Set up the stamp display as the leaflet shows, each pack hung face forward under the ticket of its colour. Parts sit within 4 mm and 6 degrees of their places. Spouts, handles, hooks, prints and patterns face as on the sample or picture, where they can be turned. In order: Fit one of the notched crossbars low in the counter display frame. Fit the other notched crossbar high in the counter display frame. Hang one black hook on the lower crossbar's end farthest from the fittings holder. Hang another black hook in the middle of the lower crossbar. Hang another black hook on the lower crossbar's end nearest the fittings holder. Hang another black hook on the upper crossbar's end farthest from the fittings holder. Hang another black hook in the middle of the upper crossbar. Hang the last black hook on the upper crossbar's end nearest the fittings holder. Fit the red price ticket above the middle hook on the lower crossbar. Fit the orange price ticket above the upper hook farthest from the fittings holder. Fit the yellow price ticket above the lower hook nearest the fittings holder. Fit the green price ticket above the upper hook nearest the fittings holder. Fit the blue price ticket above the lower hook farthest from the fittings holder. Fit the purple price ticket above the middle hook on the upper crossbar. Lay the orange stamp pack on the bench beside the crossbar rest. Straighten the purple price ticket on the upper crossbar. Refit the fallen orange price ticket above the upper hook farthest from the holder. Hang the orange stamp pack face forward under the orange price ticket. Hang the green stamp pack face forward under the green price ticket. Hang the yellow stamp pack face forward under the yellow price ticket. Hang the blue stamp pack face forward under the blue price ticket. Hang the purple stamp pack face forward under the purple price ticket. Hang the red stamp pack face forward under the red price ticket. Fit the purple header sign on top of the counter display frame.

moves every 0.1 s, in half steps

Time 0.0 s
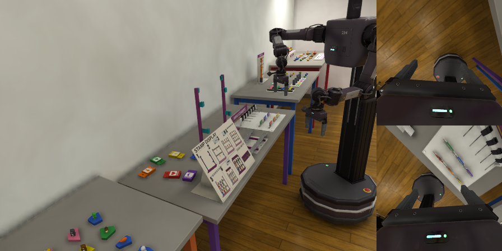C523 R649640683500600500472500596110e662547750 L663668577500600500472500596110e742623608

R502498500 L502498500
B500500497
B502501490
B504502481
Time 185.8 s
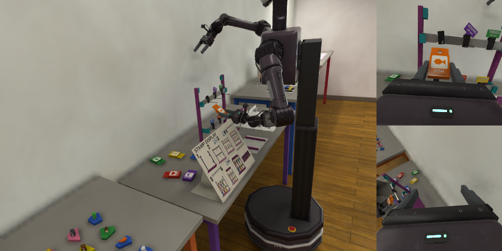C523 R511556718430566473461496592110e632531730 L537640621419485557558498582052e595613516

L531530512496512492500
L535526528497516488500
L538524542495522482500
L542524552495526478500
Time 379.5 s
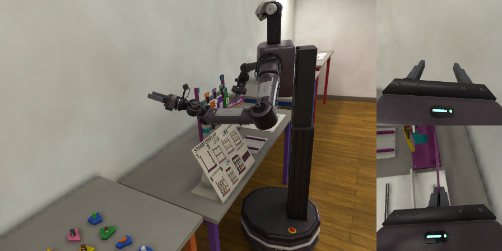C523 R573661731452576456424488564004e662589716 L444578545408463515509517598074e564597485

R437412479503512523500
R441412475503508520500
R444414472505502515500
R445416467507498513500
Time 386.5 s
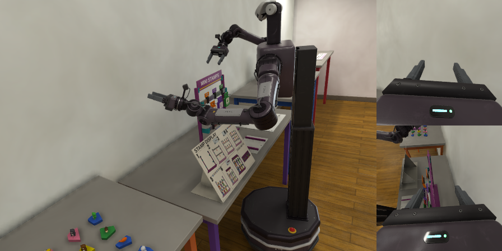C523 R533572679444561444424490564080e641562729 L444578545408463515509517598074e564597485

R521468559485506522500
R520476549488504516500e532540486
R514484535490504513500e524528489
R508492518
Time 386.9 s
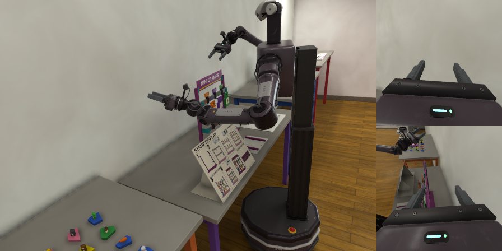C523 R537567690435547441428486568080e649573726 L444578545408463515509517598074e564597485

hold
hold
hold
hold
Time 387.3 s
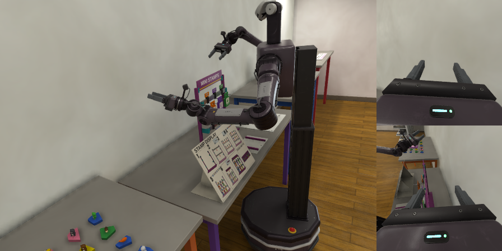C523 R537566691434546441429486569080e649574726 L444578545408463515509517598074e564597485

hold
hold
R503498497
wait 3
R506514511510498504500
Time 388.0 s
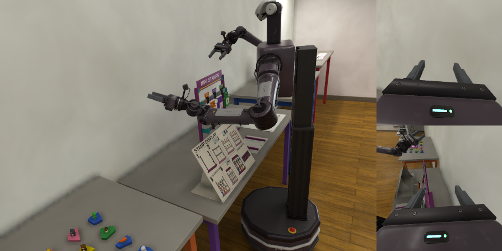C523 R537566691434547441429486569080e649573726 L444578545408463515509517598074e564597485

R511528524521498509500
R512538531527496512500
R514542535529494513500
R514544538530494512500
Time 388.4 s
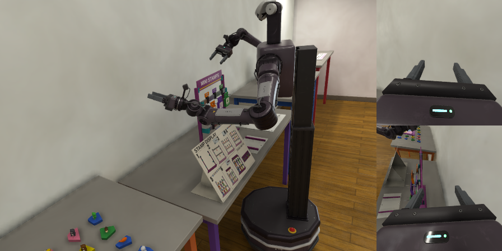C523 R539574697432551448428468562080e651577724 L444578545408463515509517598074e564597485

R512542539531496513500
R511542538531496513500
R514540535530496512500
R512536531526496511500
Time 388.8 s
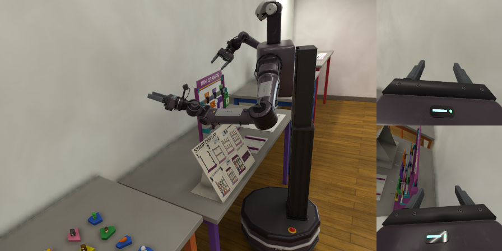C523 R541582705429555457430450551080e655582722 L444578545408463515509517598074e564597485

R509528525521496509500
R506516514513498504500
hold
hold
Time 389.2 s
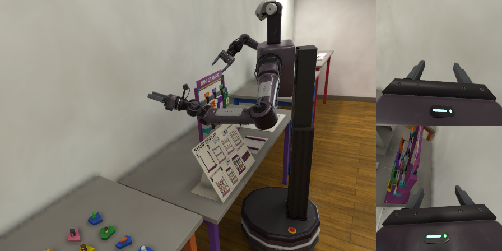C523 R543588709427557462432440542080e657584720 L444578545408463515509517598074e564597485

hold
hold
B499501500
B494506496
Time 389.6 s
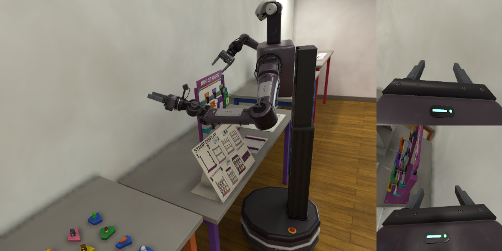C523 R543588709427557462432440543080e657584720 L444578545408463515509518598074e564597485

B484514489
B474524481
B465532475
B459537471
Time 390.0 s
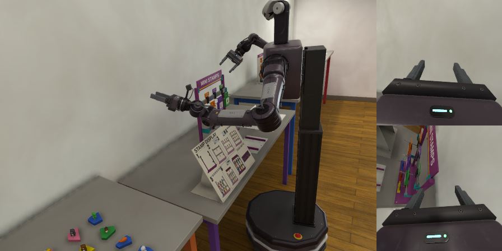C523 R558588699425557467435440547080e670585705 L449578541409463520515518597074e566596475

R502496494502500501500 B457539470
B459538471
B464533474
B472526479
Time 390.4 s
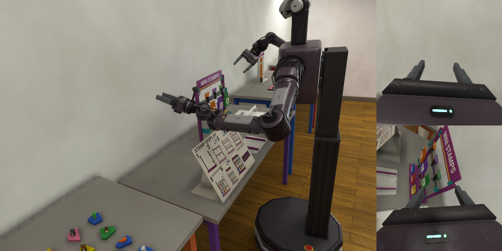C523 R579587683422556474439440552080e691584680 L457578534411463528523517596074e567597460

B482517486
B492507494
hold
hold
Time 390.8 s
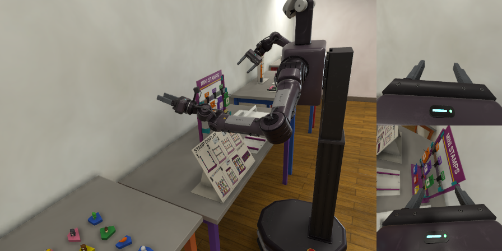C523 R582588681421557475440440553080e697584672 L458578534412463530525517595074e567597456

hold
hold
hold
hold
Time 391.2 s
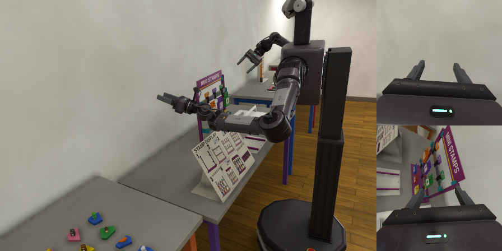C523 R582587681421556475440440553080e697584672 L458578534412463529525517595074e567597456

hold
hold
hold
R498532496512496501460
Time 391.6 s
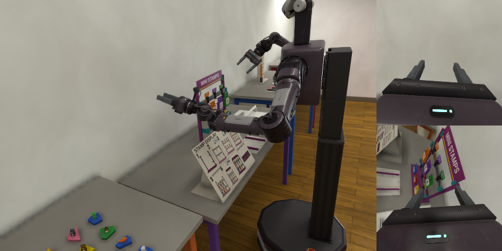C523 R582588681421557475440439552080e697584672 L458578534412463530525517595074e567597456

R494568491525492502460
R490588486532490502460
R490594486537490503500
R490594486537490503460e520508477
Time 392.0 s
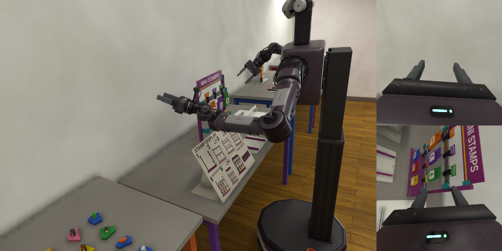C523 R579608678422560484438428530054e700588668 L458578534412463530525517595074e567597456

R490592486537490503460e521502480
R490592486537490503470e510514482
R490588483536490500500e503526485
R491584482538490501500e505516486
